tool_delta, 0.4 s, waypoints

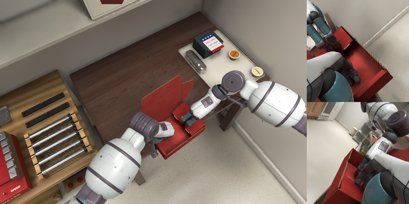R 136 935 393, -24 97 0, -83 -21 -51, 51, tips 21 22 154, 30 93 155, 6 92 154. L -28 970 312, -30 95 -2, -84 -27 -47, 61, tips 21 -16 153, 29 -96 154, 5 -99 154. Base. Camera 1754, -4 89 46, 100 5 0

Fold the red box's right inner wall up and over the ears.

R497495514518499494488t501510499i500497500m500499500 L501500509498500501508t500500500i502484501m500500500 B500500500
